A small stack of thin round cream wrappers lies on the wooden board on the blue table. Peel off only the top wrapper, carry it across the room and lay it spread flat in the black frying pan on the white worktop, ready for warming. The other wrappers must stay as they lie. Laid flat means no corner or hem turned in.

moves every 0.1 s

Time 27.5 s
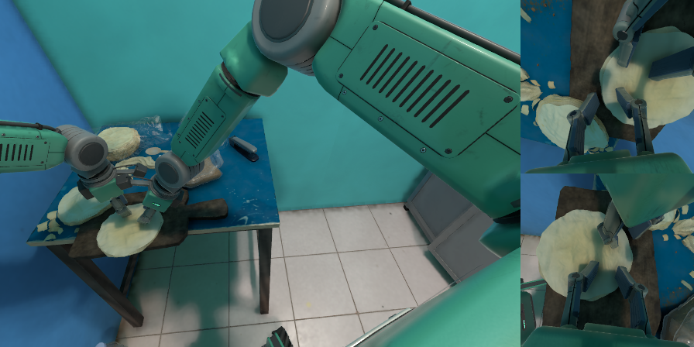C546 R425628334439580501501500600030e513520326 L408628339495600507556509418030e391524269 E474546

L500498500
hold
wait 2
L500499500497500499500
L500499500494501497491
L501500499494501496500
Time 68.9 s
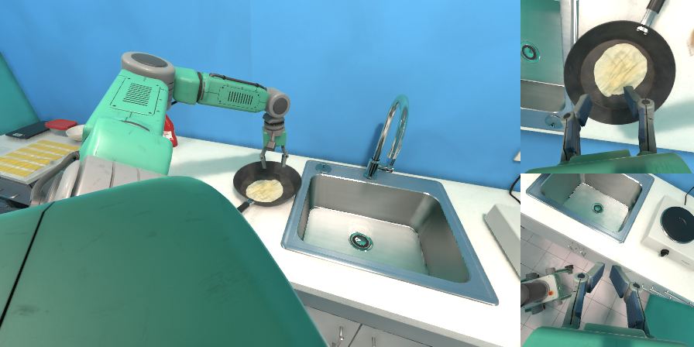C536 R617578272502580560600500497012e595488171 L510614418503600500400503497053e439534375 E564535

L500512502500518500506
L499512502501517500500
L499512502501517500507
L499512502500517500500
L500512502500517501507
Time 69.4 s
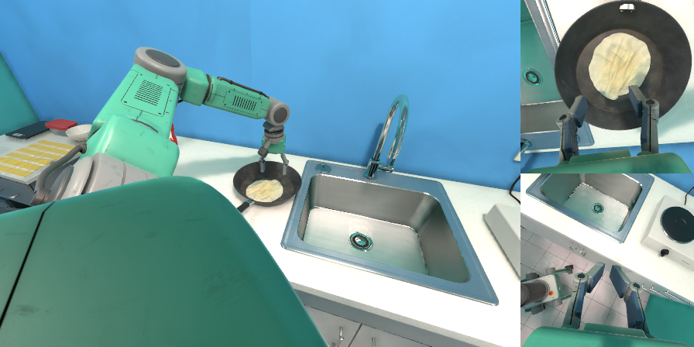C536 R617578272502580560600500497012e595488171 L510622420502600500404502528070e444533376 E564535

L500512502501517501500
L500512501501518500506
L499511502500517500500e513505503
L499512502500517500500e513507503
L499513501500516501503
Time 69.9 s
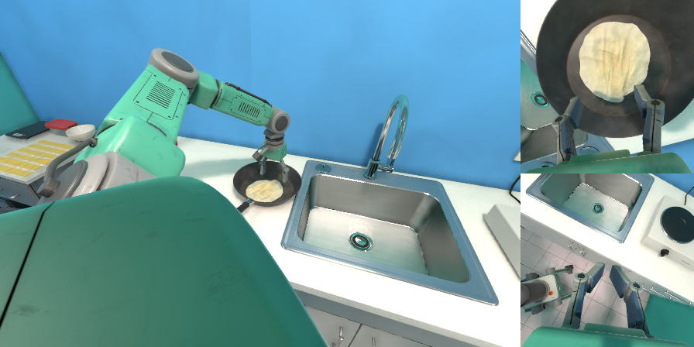C536 R617578272502580560600500497012e595487171 L511630422501600499418501557082e449534377 E564535

L499514499501515500500
L500515499501515500500
L499516498500515500500
L499511498500511500500
L499506498500507500500
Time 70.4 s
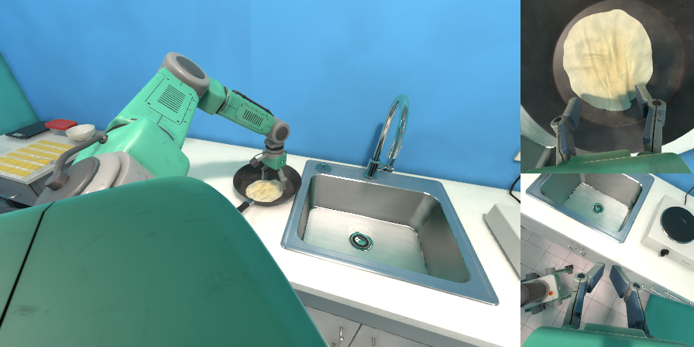C536 R617578272502580560600500497012e595487171 L511638422500600499433501575082e454536378 E564535

L499503497500504500500e504507501
L503506494500505500500e500518502
Re501501504 L503507493499505500500e493528500
Re501502504 L498502499500503500500e487529499
L493497504502501500500e490520499
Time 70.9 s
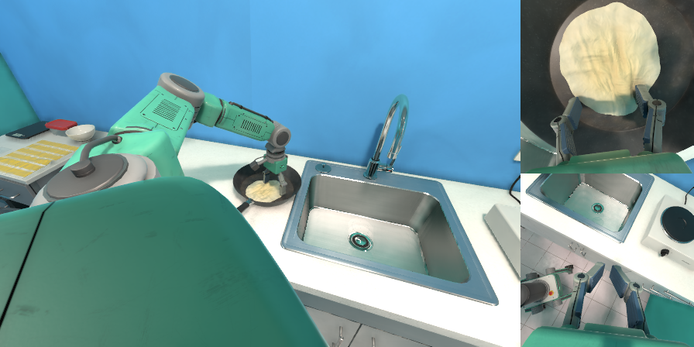C536 R617579272502580560600500497012e595487171 L511641422500600499439500579082e450545378 E564535

hold
hold
hold
hold
hold
L500498498
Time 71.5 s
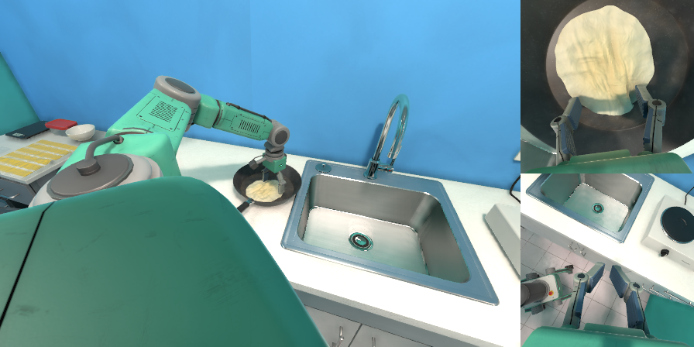C536 R617578272502580560600500497012e595487171 L510640422500600500439500579082e448547378 E564535

L500501498
L500503498
L500503498
hold
L499499498
L499500498
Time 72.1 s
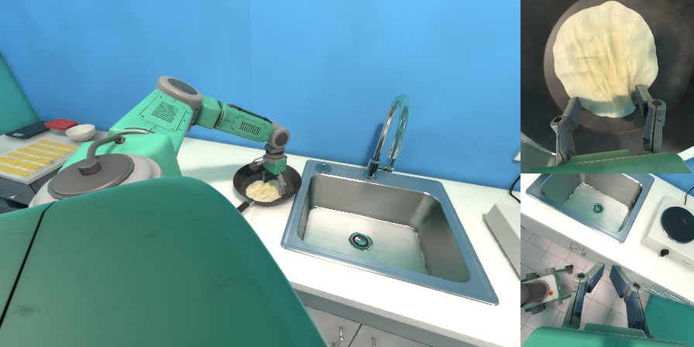C535 R617578272502580560600500497012e595487171 L511642422500600500439500579082e450547378 E564535

hold
hold
L499500499
hold
hold
L499501498
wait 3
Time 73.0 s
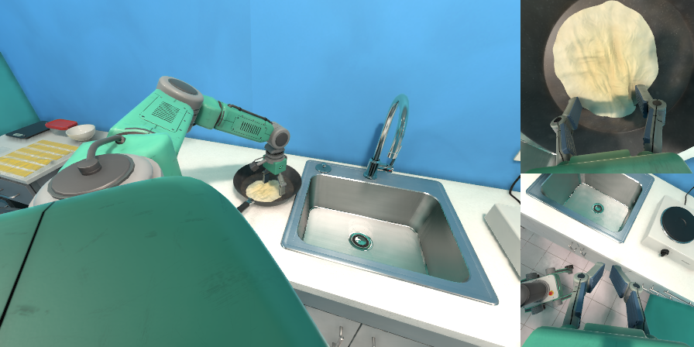C535 R617578272502580560600500497012e595488171 L511642423500600500439500579082e450547378 E564535

L499501499499500500503
hold
L499501498500500500506
hold
hold
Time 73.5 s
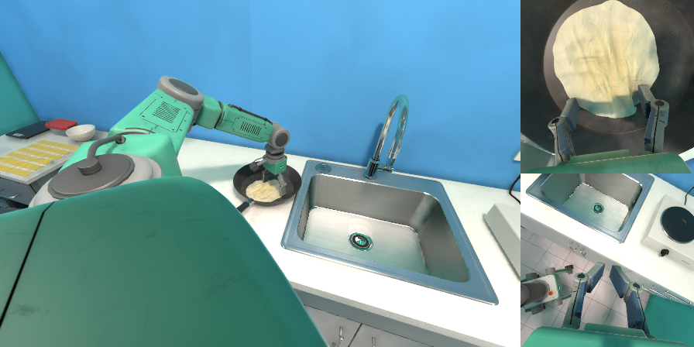C535 R617578272502580560600500497012e595488171 L511642423500600500439500579088e450547378 E564535

hold
L499501499500500500503
hold
L498501498500500500503
hold
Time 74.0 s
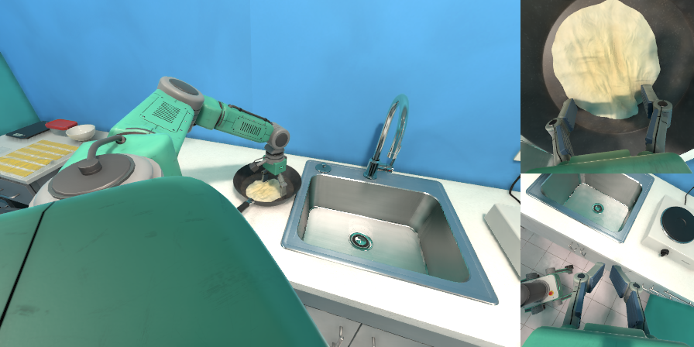C535 R617578272502580560600500497012e595488171 L511643423500600500439500579095e450547378 E564535

L499501498500500500503
hold
hold
L499500499
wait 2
L499496498e496512498
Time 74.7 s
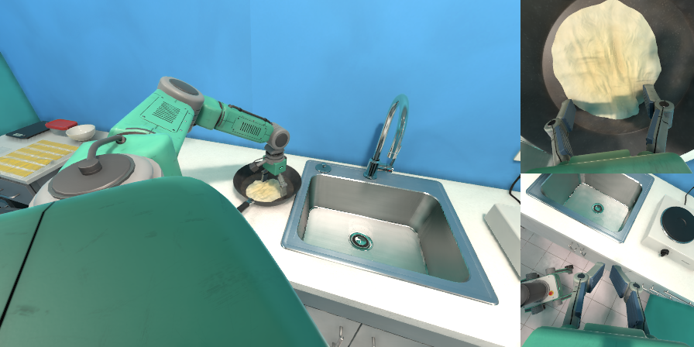C535 R617578272502580560600500497012e595488171 L511643423500600500439500579098e450547378 E564535

L499491499500500500490
L497486502500497500482
L499482504500494499460
L496487508500491500460
L495492513500489500460
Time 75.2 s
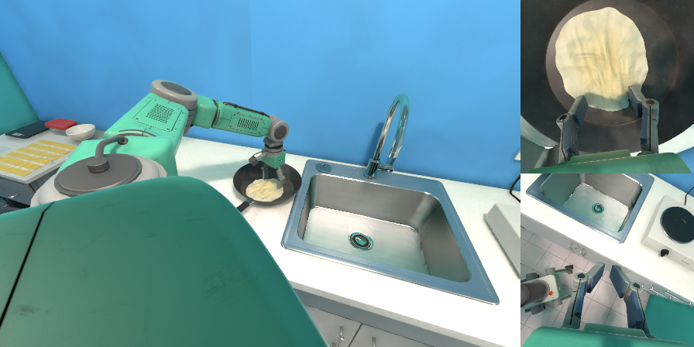C535 R617578272502580560600500497012e595487171 L510637426500600500432500573058e447548378 E564535

L494498515500488500460
L494502513500489500462
L496504509500492500500
L498504504500496500500
L498502501
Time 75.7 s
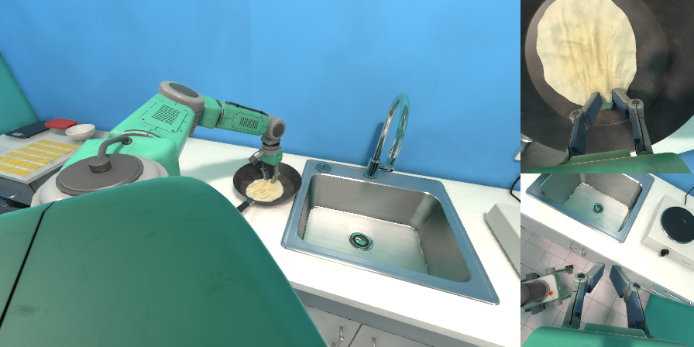C536 R617578272502580560600500497012e595487170 L508639431500600499422501563020e450549378 E564535

hold
hold
hold
L500499498501499500500
L500501497
L500502497
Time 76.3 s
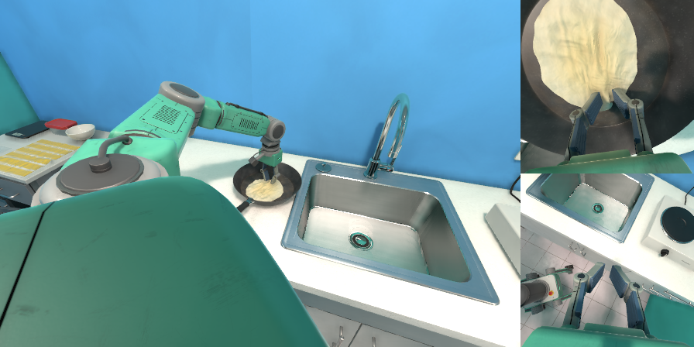C536 R617578272502580560600500497012e595487170 L508640431500600500422500562020e450550378 E564535

hold
L499499498
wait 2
L500499499
L500499498501500500504
hold
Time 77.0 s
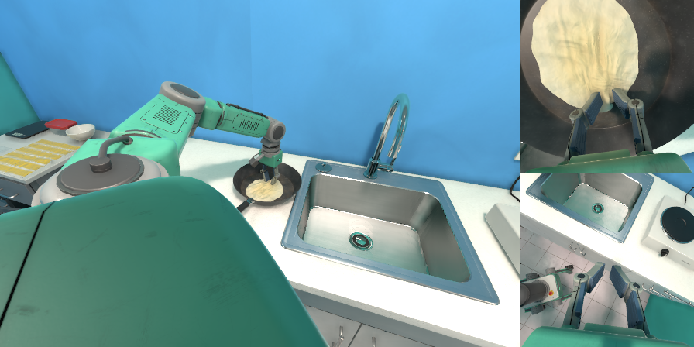C535 R617578272502580560600500497012e595487171 L508641431500600501422500562021e451550378 E564535

L500499498500500500507
L500499498
L501500498500500500503
hold
L501500497500500500504
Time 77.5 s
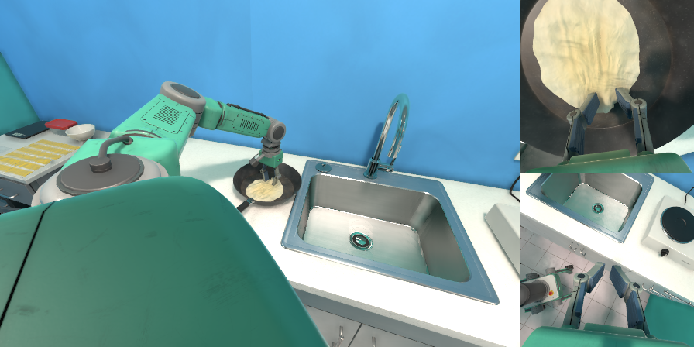C535 R617578272502580560600500497012e595487171 L508641431500600500422500562033e451550378 E564535

hold
hold
hold
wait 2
L501490498
L500479497
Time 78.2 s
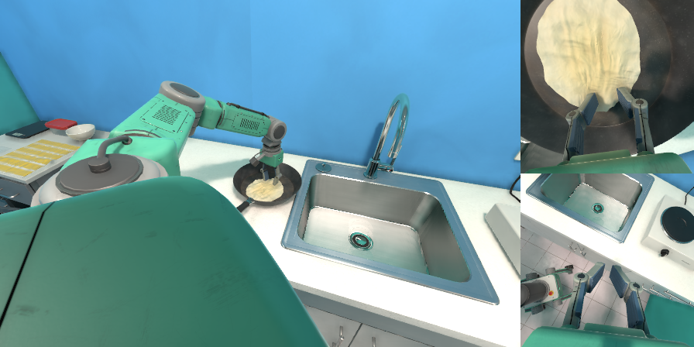C536 R617578272502580560600500497012e595487171 L509639430500600500422500562034e451549378 E564535

L499468495
L497462492500500500509
L496455487
L494449483500500500514
L494448482
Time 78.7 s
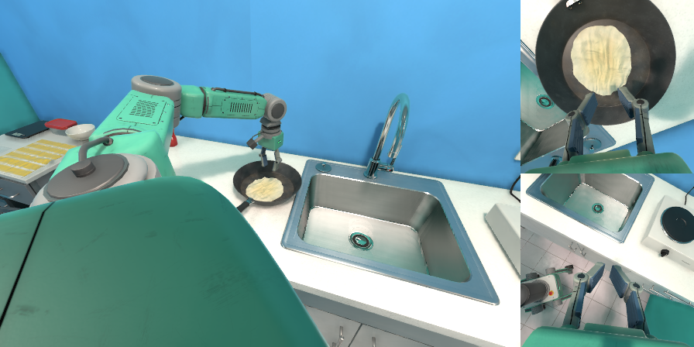C536 R617578272502580560600500497012e595487170 L507617425500600501422500562044e440545376 E564535

L495452484500500500514
L496462487
L497474491
L499486494
hold
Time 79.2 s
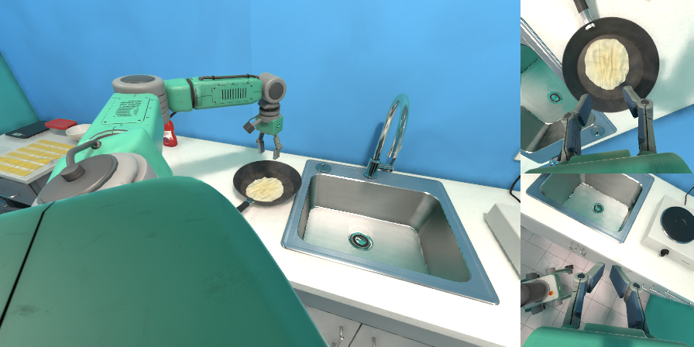C535 R617578272502580560600500497012e595487171 L506604421500600501422500562050e433544374 E564535

hold
hold
hold
hold
hold
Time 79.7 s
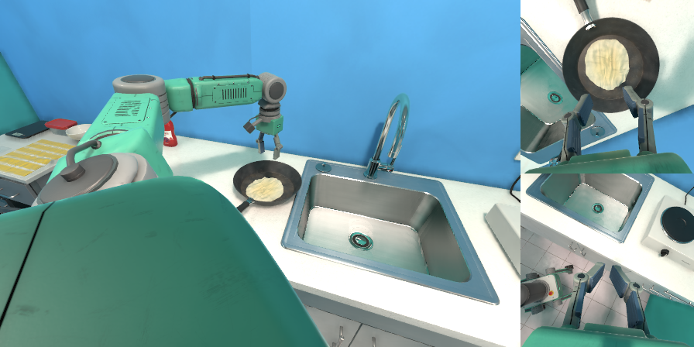C536 R617578272502580560600500497012e595487171 L506604421500600501422500562050e434544374 E564535

hold
hold
hold
hold
hold
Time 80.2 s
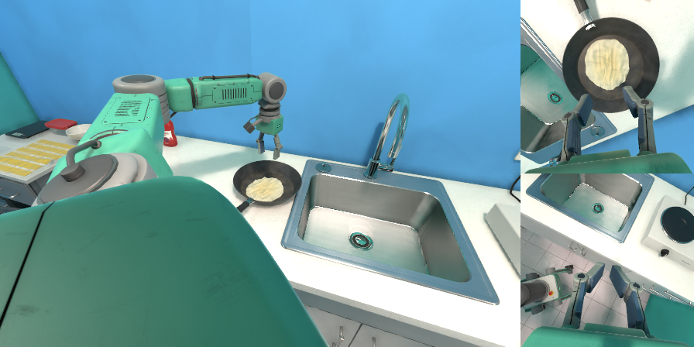C536 R617578272502580560600500497012e595487171 L506604421500600501422500562050e434544374 E564535

done
